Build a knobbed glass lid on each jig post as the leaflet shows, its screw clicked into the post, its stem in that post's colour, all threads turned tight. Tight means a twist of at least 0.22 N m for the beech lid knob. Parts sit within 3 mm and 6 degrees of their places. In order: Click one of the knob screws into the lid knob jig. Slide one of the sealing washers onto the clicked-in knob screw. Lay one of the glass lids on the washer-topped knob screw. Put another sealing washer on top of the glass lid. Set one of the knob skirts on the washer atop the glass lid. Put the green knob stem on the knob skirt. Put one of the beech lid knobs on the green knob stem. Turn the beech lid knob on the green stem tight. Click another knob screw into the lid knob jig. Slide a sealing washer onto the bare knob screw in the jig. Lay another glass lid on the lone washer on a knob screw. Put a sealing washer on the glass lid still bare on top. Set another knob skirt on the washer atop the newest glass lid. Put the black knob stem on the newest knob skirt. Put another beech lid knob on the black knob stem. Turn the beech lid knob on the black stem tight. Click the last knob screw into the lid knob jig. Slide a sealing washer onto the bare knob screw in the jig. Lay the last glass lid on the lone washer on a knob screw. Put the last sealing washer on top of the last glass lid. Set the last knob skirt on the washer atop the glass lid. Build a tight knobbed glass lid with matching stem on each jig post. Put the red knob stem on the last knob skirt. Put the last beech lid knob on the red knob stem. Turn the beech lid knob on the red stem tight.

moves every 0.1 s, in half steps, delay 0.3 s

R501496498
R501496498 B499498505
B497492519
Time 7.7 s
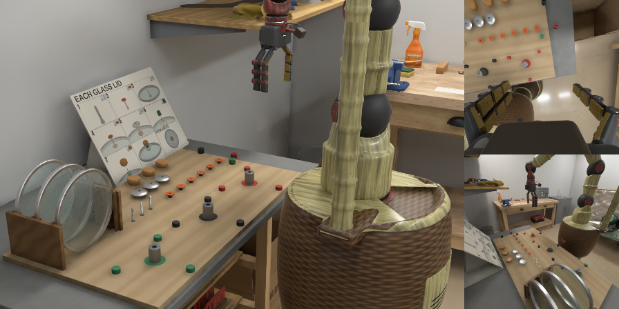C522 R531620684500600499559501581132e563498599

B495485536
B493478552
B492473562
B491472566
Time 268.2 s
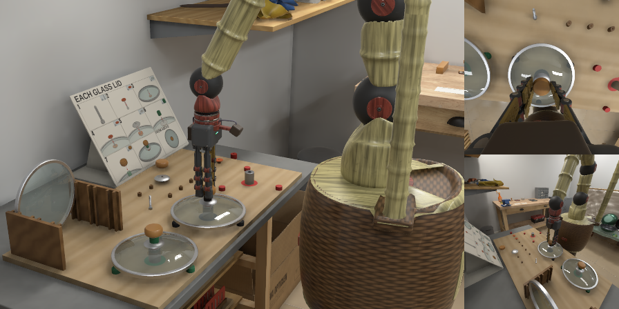C522 R486668615501600500541500591040e540511599

R502498501500608500500
R502498501500606500500
R502498501502606501500
R502498501501608503500
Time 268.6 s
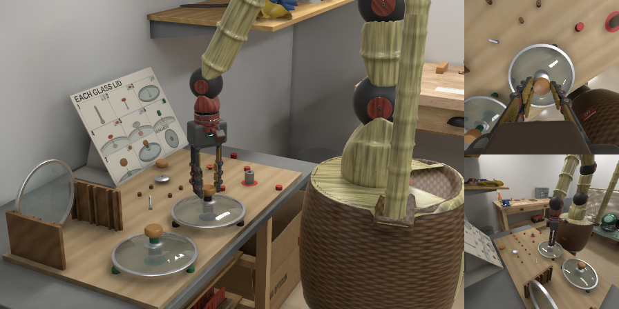C522 R486668615501600500593499536040e540511599

R502496501501610503500
R502496501499608502500
R503496503499604502500
R503496503499590502500
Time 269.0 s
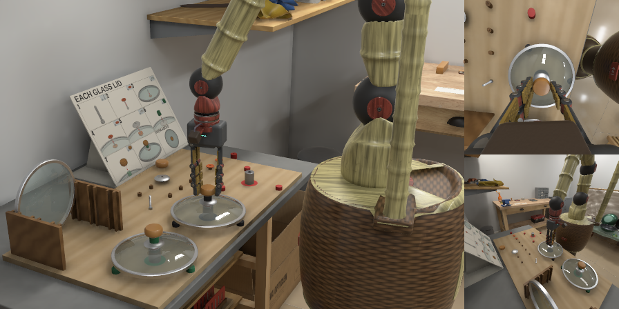C522 R486669615501600500592499461041e540511599

R504496501502570501500
R502498501502550501500
R502498501500536500500
R504498501498520499500
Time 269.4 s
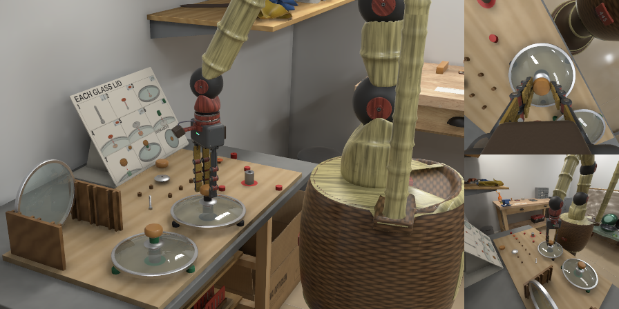C522 R486669615501600500547499412040e540511599

R501496503500508500500
hold
hold
R501496503499510502500
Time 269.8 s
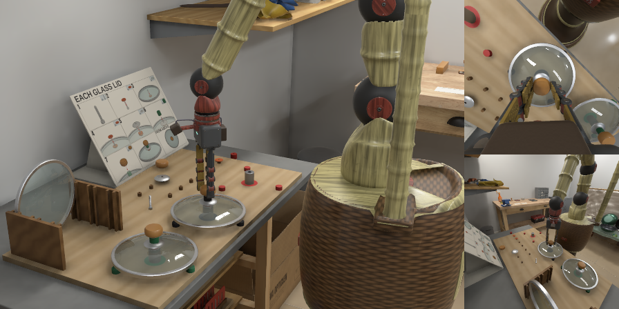C522 R486669615501600500528499404040e540511599

R501496503499520502500
R502496501502526501500
R502496501502524501500
R501498503502516501500
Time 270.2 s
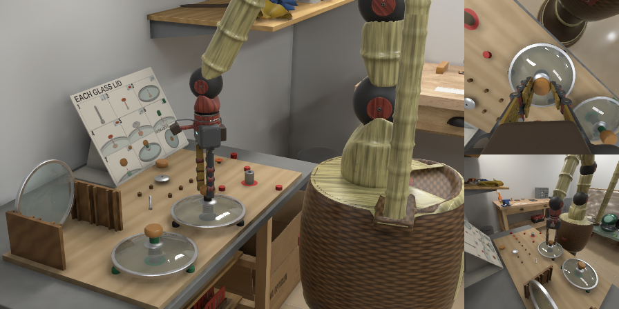C522 R486669615501600499521499402040e540511599

R503498503
R504496501500502500500
hold
hold
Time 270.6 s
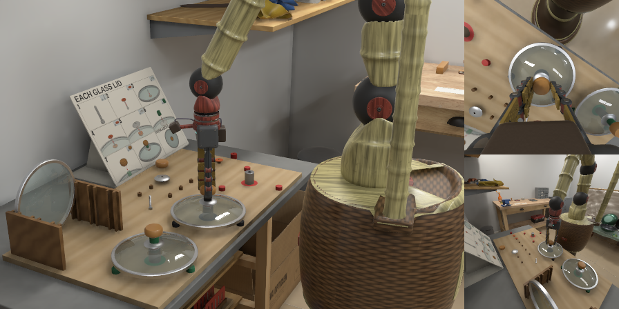C522 R486669615501600500510500401040e540511599

R504496501500510500500
R504496501500520500500
R503498503500526500500
R504498501500524500500
R504498501502516501500
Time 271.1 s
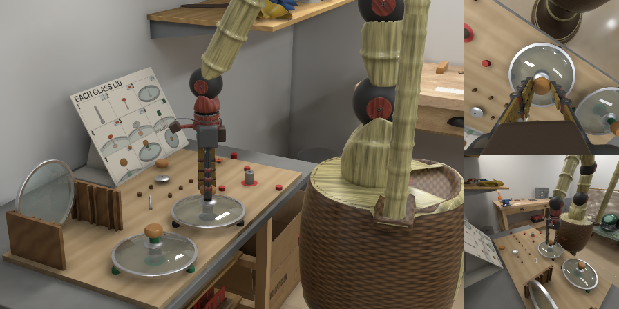C522 R486669615501600500508500400040e540511599

hold
R504498501500502500500
hold
hold
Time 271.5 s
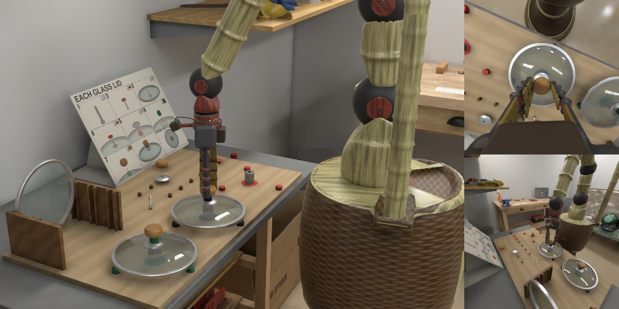C522 R486669615501600500493500400040e540511599

hold
R504496501500502500512
hold
hold
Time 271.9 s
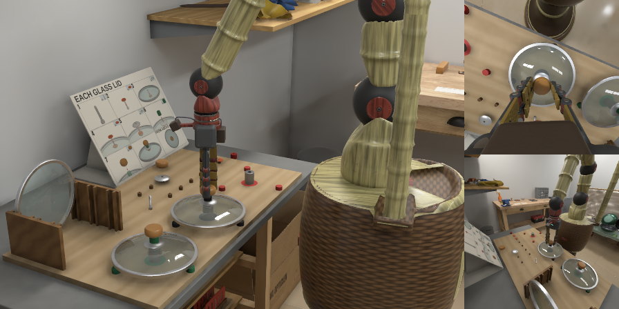C522 R486669615501600500493500400040e540511599

hold
hold
hold
hold
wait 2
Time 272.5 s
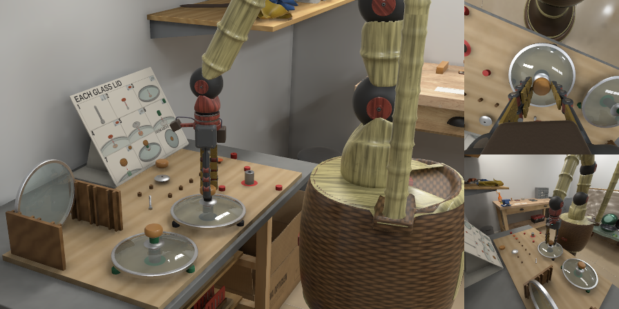C522 R486668615501600500493500400047e540511599

hold
R502498501500456500500
R502498501500412500500
R502498501500392500500
R504496501500392500500
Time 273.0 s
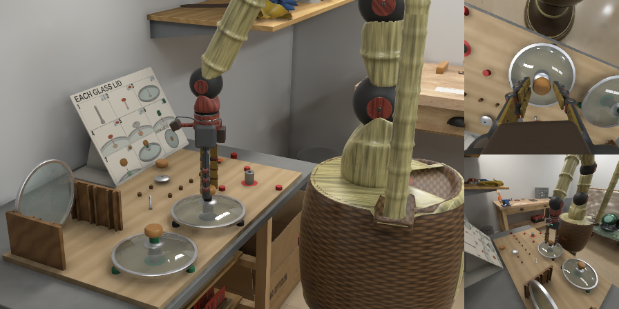C522 R486668615501600500495500400052e540511599

R504496501498392499500
R504496501498398499500
R501498503500436500500
R502498501500476500500
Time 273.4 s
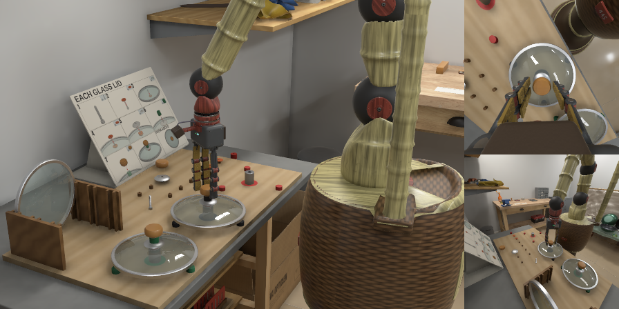C522 R486669615501600501558500419052e540511599

hold
R502496501500500500482
hold
hold
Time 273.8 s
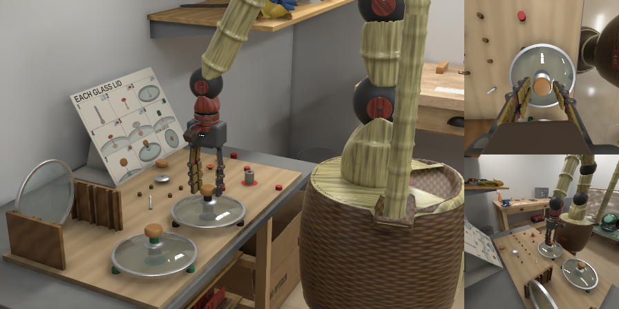C522 R486669615501600500590499456052e540511599

R504496501
hold
hold
hold
hold
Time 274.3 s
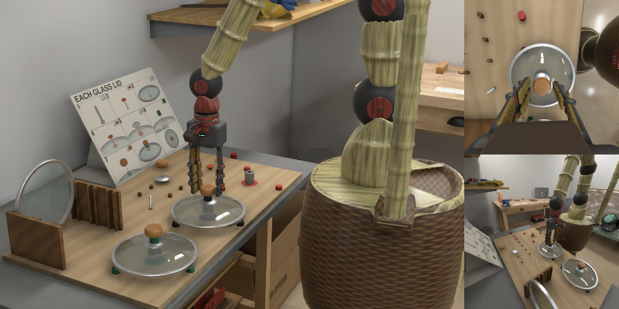C522 R486668615501600500590499456049e540511599

hold
R502498501499500502493
R502498501499502502504
R501498503500508500500
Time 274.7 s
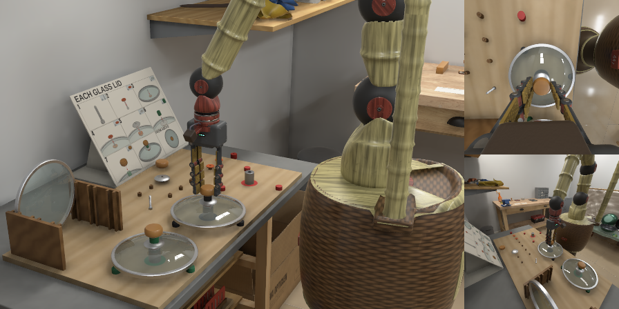C522 R486668615501600500590499456040e540511599

R501500503500520500500
R502500501500554500500
R502498501501584503500
R501498503501586503500
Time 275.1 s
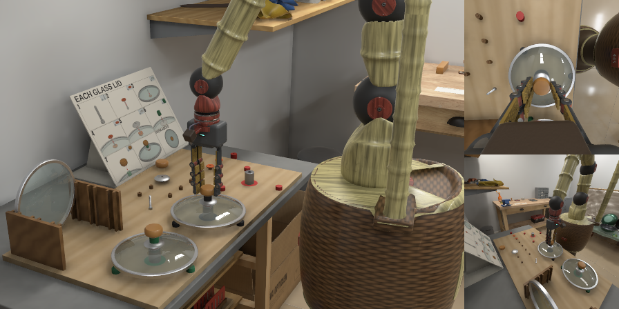C522 R486668615501600500588499453040e540511599

R501498503501568503500
R502498501500550500500
R502498501500536500500
R504498501500520500500
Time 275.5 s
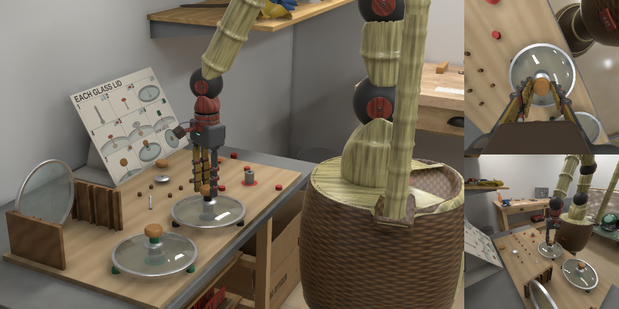C522 R486669615501600500553500415040e540511599

hold
hold
hold
hold
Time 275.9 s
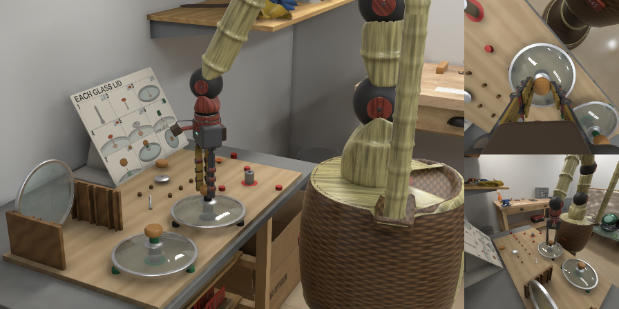C522 R486669615501600500534500406040e540511599

hold
hold
hold
R504496501500502500512
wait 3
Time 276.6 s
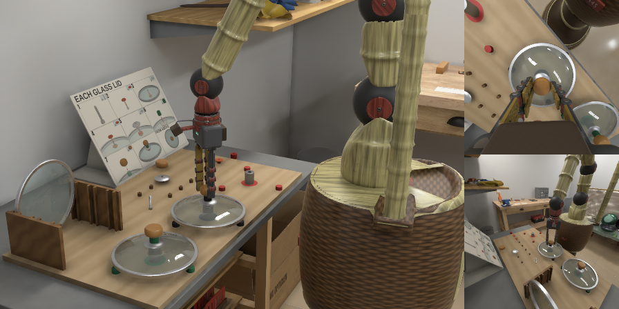C522 R486669615501600500534500406040e540511599

hold
R502498501
hold
hold
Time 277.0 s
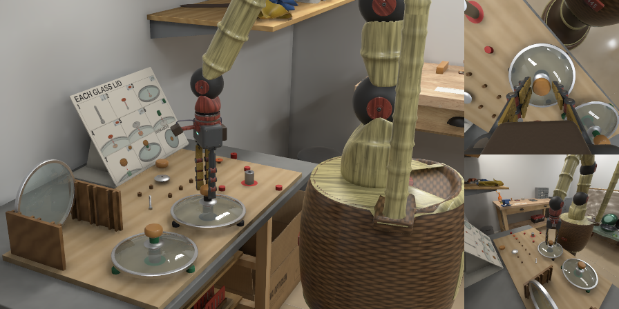C522 R486668615501600500534500406052e540511599

hold
R502478501
R499460502500496500500
R492450505500482500500
R482452508500466500470
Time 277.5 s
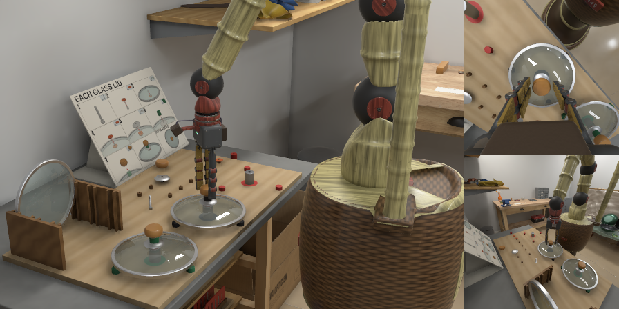C522 R486668615501600500534500406052e540511599

R472462511500454500500
R466474511500444500500
R464484510498440499500
R464490512498438499500
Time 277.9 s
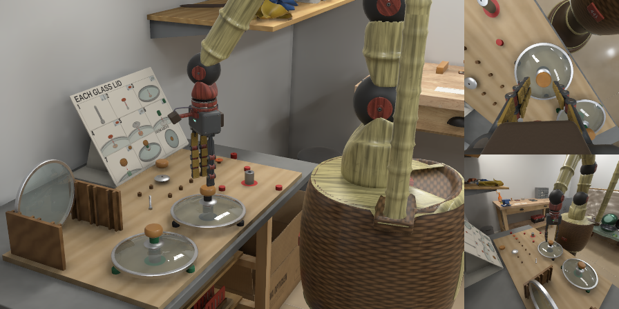C522 R483659615500600501549500413052e545507597

R465496513499438502500
R465500513499438502500
R465502513500438500500
R465504513500438500500
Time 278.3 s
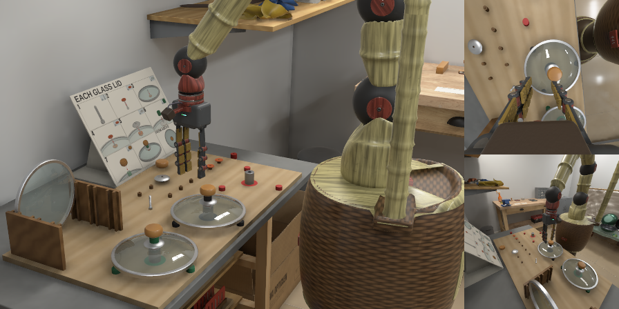C522 R475657618501600500582499442041e542508598

R464508512499438502500
R464508512499438502500
R465510513499438502500
R466512511499438502500
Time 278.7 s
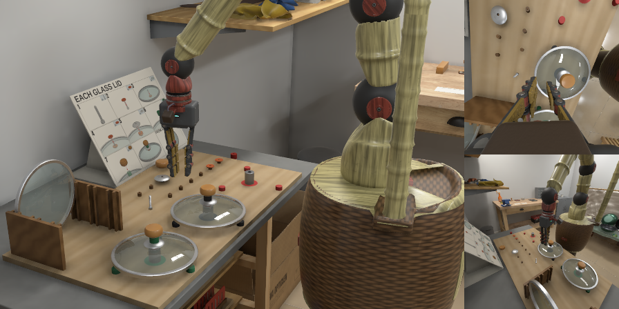C522 R467658620501600500599499484022e536511600

R464514510500438500500
R464516512502438501500
R464518512499438502500
R465520513499438502500
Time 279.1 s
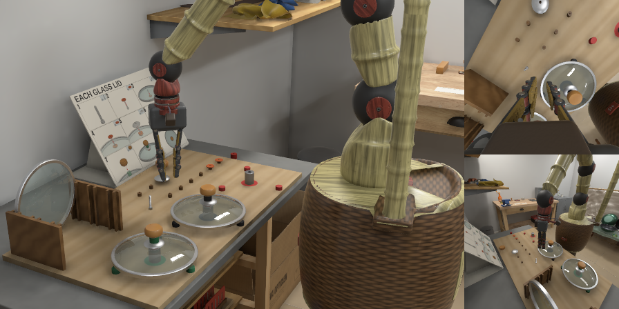C522 R459661622501600499596500529022e530515602

R466520511499440502500
R469522510500446500500
R476522508500454500500
R482522508499464502500
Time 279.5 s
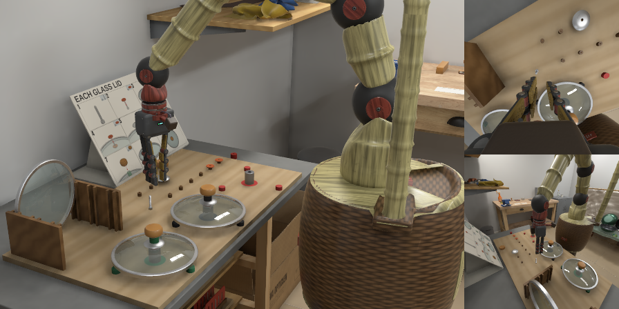C522 R450666625501600499570500572022e521521605

R490520505501478503500
R497518503501490503500
R499508502499496502500
hold
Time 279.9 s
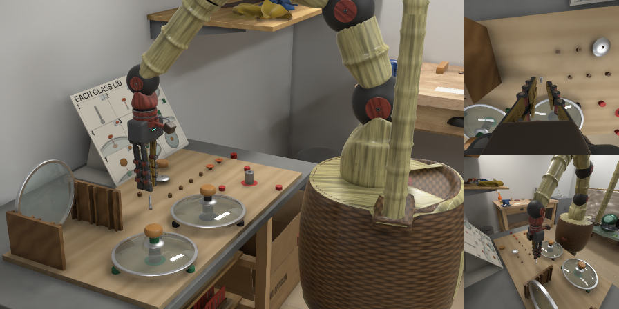C522 R445671626501600499549500587022e516525606

R502496501500500500500
hold
R502498501
hold
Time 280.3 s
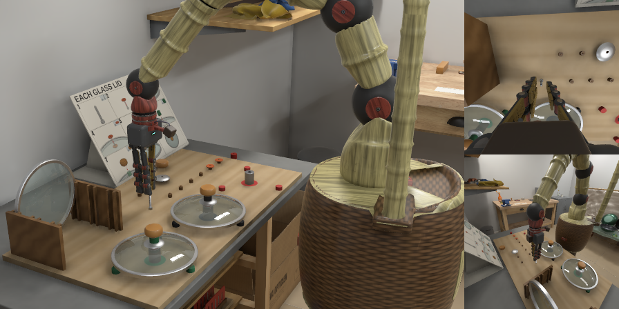C522 R445673626501600499546500589022e515527606

hold
R504510501
R504524501
R504536501
R502536501
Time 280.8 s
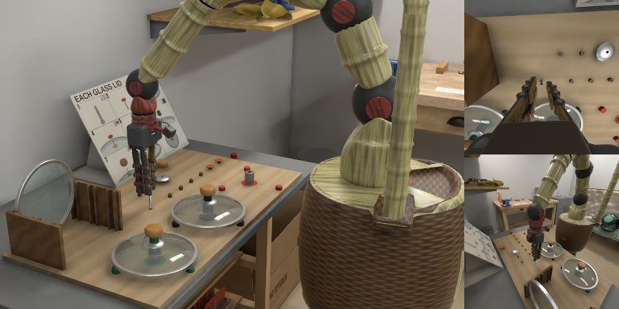C522 R445673626501600499546500589022e514528606

R502528501
R502516501
R502504501
hold
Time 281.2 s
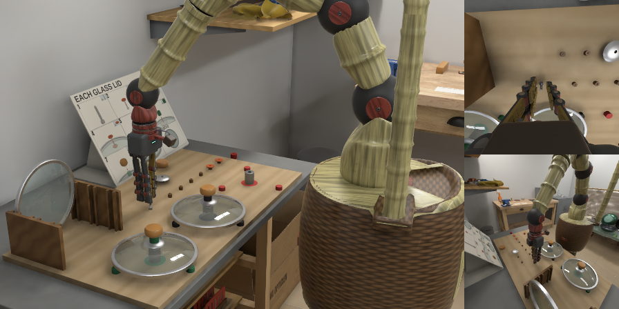C522 R445680626501600499546500589022e511531607

hold
R502498501500500500478
hold
hold
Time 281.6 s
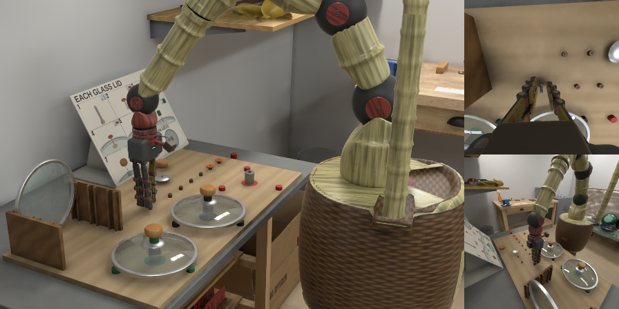C522 R445683626501600499546500589022e510533608

hold
hold
hold
hold
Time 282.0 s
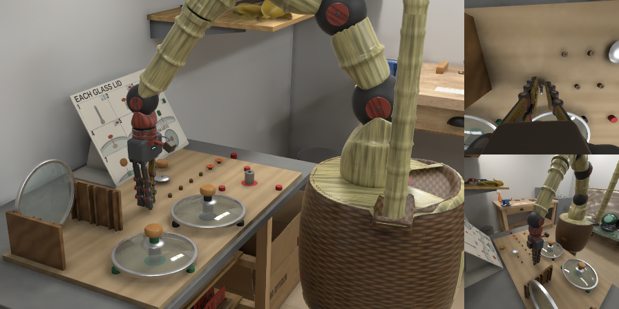C522 R445683626501600499547500589014e510533608

hold
hold
hold
hold
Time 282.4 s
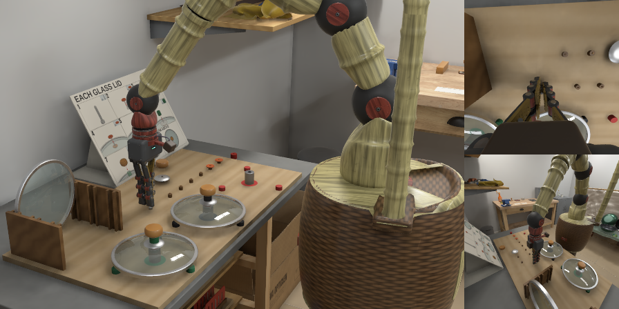C522 R445683626501600499546500589004e510533608

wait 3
R502496501
hold
hold
R505478504
R511458506
R533444521
R560446535500502500500
R577452550500504500500
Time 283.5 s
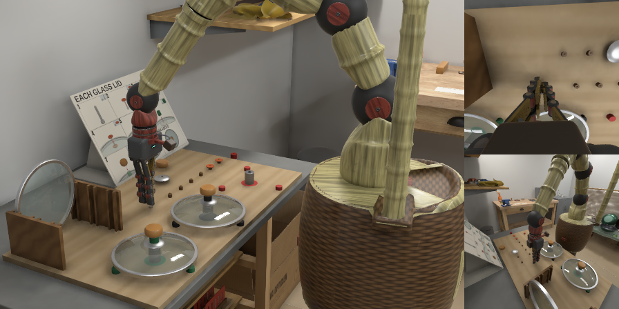C522 R445679627501600499546500589004e512530607

R585460557
R591470559501504498500
R593476560
R597480561501504498500
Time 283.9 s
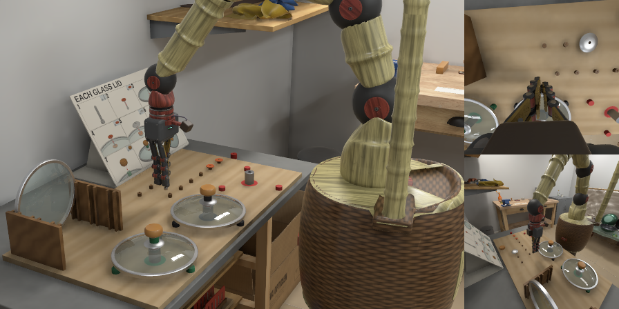C522 R457670634500600499548501588004e521523609

R596484563
R597488561501504498500
R597492561
R597496561501504498500
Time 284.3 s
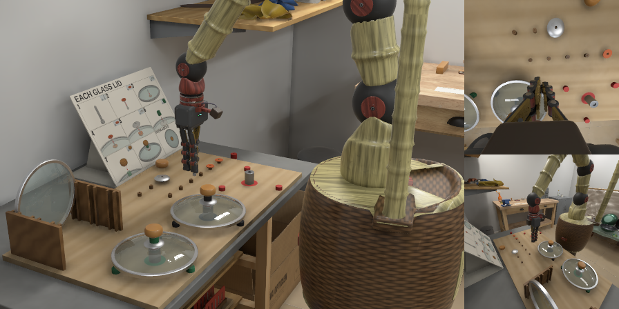C522 R479665648499600499550501586004e537515615

R595500561
R590506557501502496500
R581512551501502496500
R566522541501502498500
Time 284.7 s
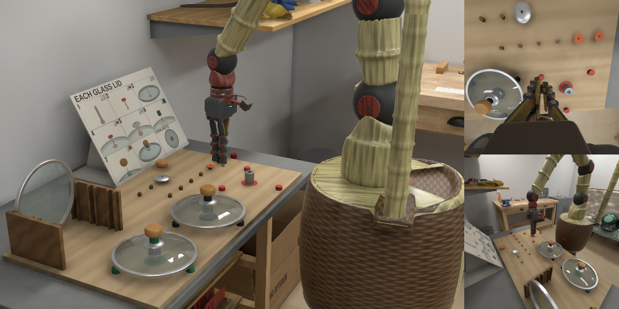C522 R496664660499600499552502585004e545512619

R546528530503502499500
R527528514
R509522503
R501512498
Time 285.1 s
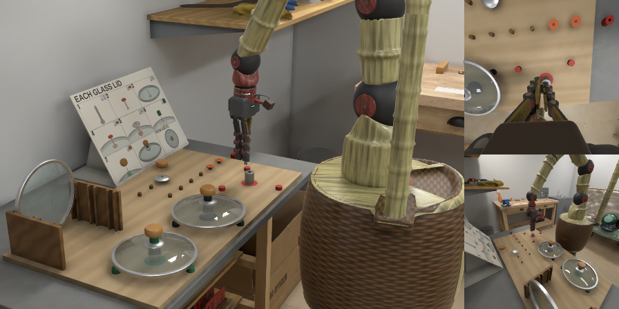C522 R511668670500600498553502585004e551513625

hold
R503498497
hold
hold
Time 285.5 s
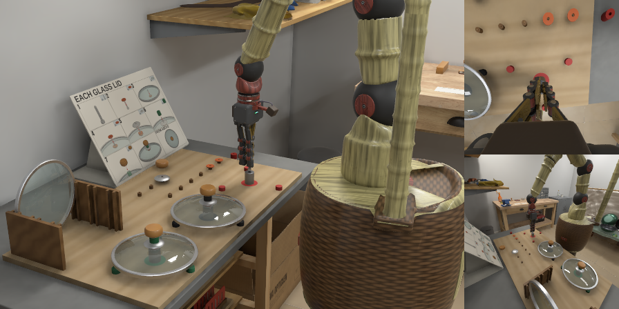C522 R513672671501600499554500584004e550515628

hold
R499496497
R498496495
R500498496
hold
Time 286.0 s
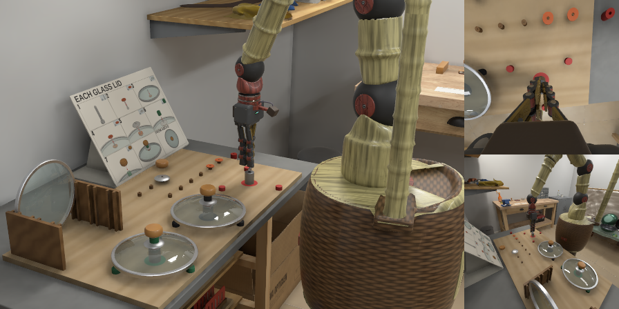C522 R513672671500600499554500584004e550515628

hold
hold
R501500498500498500500
R501506496500496500500
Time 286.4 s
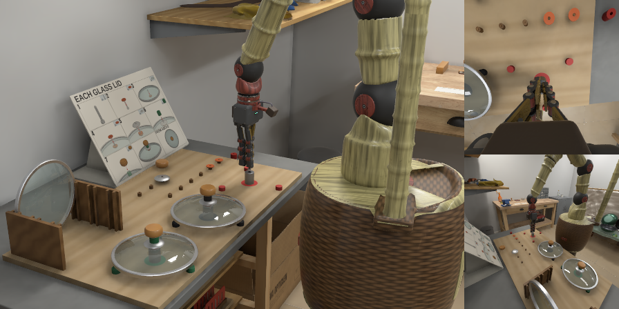C522 R513673671500600499554500584004e550515628

R501508496500496500500
R503508497
hold
hold
hold
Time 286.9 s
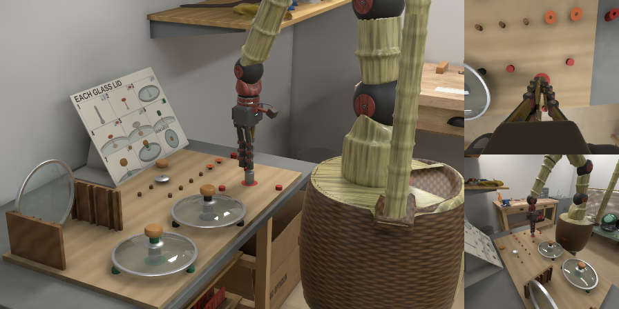C522 R513674671501600499552500585004e549516628

R501500498
R501504498
R501508498
R501510498
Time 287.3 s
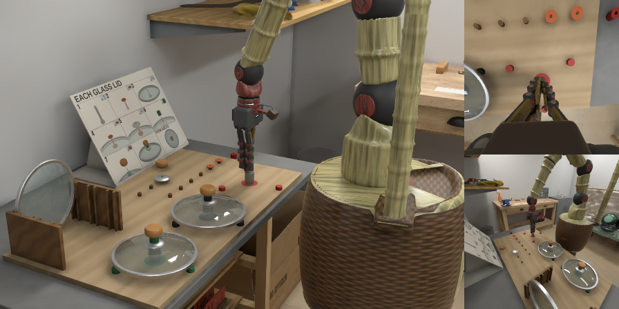C522 R513675671501600499552500586004e549517629

hold
hold
R501502498
R501496498
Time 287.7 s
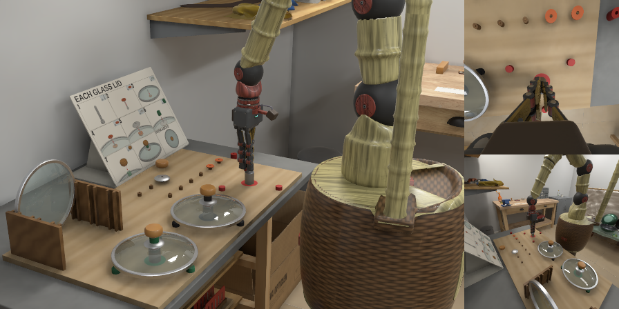C522 R513675671501600499552500586004e549517629

R501494498
hold
hold
R501492498500500500512
hold
